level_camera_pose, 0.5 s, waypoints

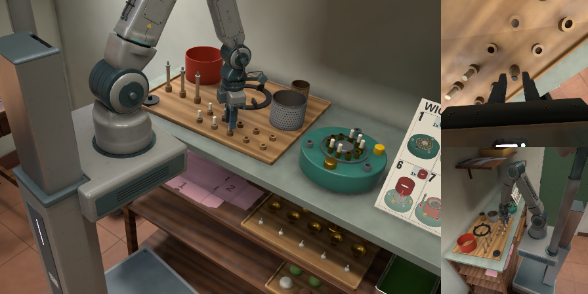R 64 728 1136, 0 100 0, 28 0 -96, 26. Base. Camera 786, 3 59 81, 100 -4 0
R516682534500600500528500404026 B500500500

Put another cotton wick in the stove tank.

R516684534500600500528500404026
